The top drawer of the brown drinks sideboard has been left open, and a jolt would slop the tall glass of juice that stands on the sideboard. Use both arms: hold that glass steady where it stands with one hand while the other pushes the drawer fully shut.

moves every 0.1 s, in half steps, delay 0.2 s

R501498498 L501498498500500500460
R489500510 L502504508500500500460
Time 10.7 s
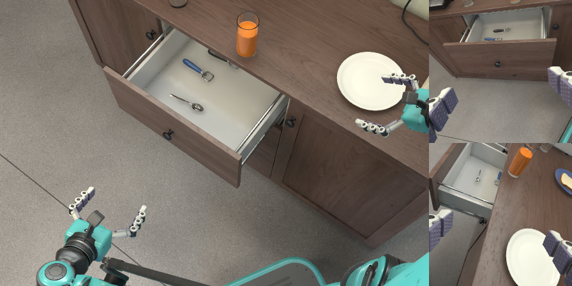C566 R587750389441560553554480582116e582672268 L438758331527554580594503466116e503671249

R472504527499504502500 L501514524500500500460
R449510552498506503500 L501530546497502501460
R430516574495508504500 L499542567497502501460
R418518588494510506500 L498550575497502501460
R412520593494510506500 L498554580497502501460
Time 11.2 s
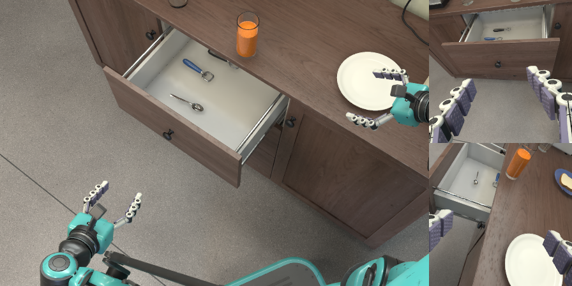C566 R580752396441560554556482581116e584672271 L438762336527554579594502466069e499671250

R412522593496510507500 L501554579497502501462
R411522592496510507500 L501554579497502501500
R411524592496510507500 L502554580497502501500
R412524590494510506500 L501554579496502502500
R412528590494510506500 L501554579
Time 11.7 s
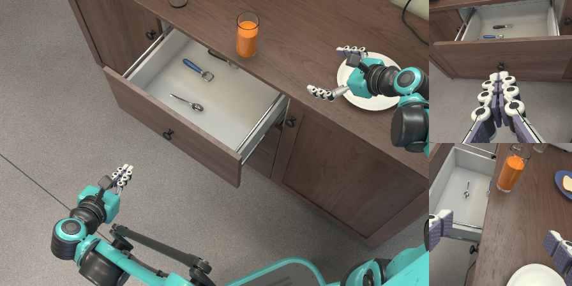C566 R560758417443560555562488577116e590671288 L438775355529556578593502464000e485675262

R414530592496510507500 L502554578497502501500
R414532592496510507500 L503554579497502501500
R415534590496510507500 L503556579497502501500
R422536583494510506500 L502552573497502501500
R433538573494510506500 L502544566497502501500
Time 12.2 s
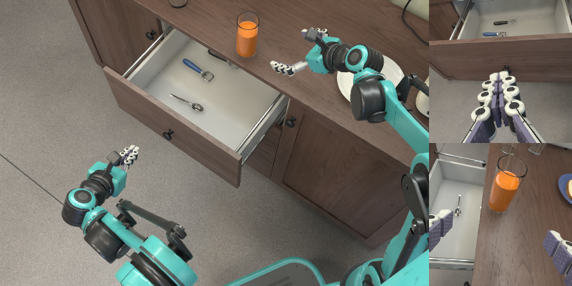C566 R540765439444560557569495573116e586676310 L438789374530558576593501462000e473683276

R447532556497508505500 L503534550
R465526539498506503500 L503524535
R480514520 L504512519499500502500
R492504509 L502502508
R499498502 L502498501
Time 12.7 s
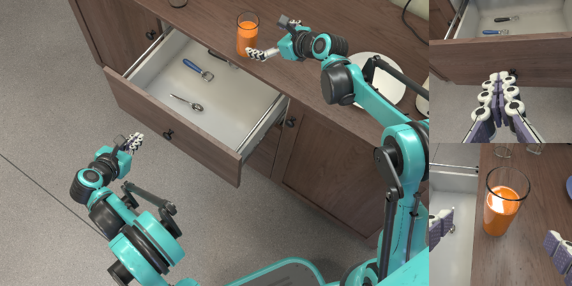C566 R526773453446561558573500568116e580683327 L438798387531560574592501461000e468691288

hold
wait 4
R502494497 L502492497
hold
hold
hold
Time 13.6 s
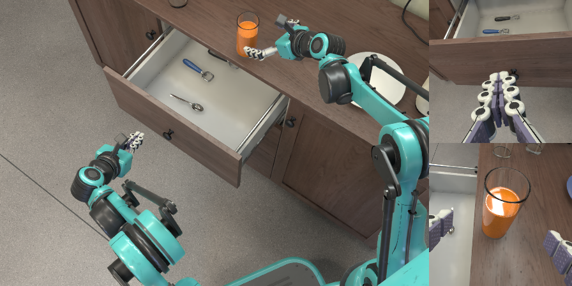C566 R526774454446561558573500568116e579684328 L438799388530560574592501461000e468692289

hold
R485514516 L500510519
R467534531 L499522538500502500500
R452550547 L499538559497502501500
R450554551 L500546569497502501500
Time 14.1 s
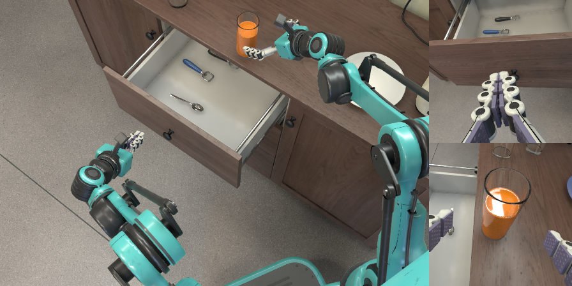C566 R525775455446561558573500568116e579685329 L439799389530560574592501461000e468692289

R461542541 L506550571497502501500
R471528529502500501460 L511550567497502501500
R486514515502500501460 L515548560
R497504505500500500460 L518546553497502501500
L519538541
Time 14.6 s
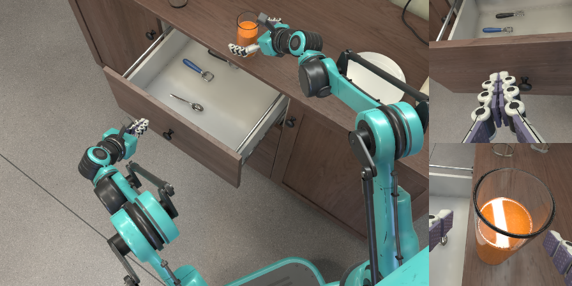C566 R515786465446560558573500568116e573695340 L439811405532562572591500459000e464703300

R501496498500500500460 L516528527
R501496498500500500474 L510514514
hold
hold
hold
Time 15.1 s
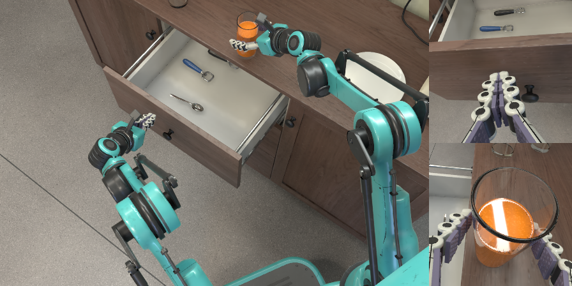C566 R515786465446561558573500568076e573696341 L443818413533563571591500458000e464711308

hold
hold
R501496498500500500493
R501496498500500500504
hold
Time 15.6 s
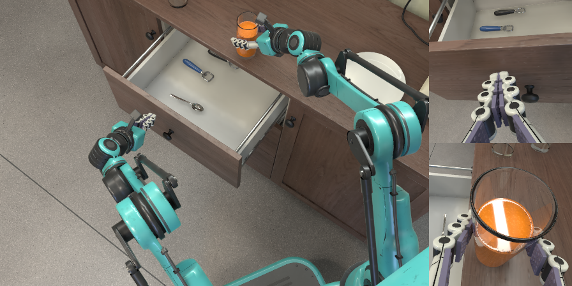C566 R515786465446561558573500568061e573696341 L443818413532563571591500459000e464711308

hold
L509496508
L517496518
L524496530
L529496536
